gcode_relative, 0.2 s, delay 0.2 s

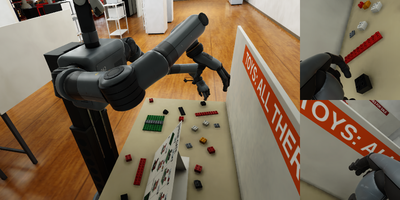R 537 51 1238, 0 0 -100, 100 0 0, 96, tips 17 -13 122, 29 106 123, 6 107 125, -18 107 121. L 463 604 806, 19 10 -98, -67 74 -6, 26, tips 17 -17 107, 27 -75 109, 6 -44 75, -13 -41 67. Base. Camera 590 -631 1606, -36 76 -55, 92 37 -9

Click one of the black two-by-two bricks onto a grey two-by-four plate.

T2 G91 G1 X2.1 Y-4.5 Z-4.0 A0.0 B0.0 C0.0 S25.6
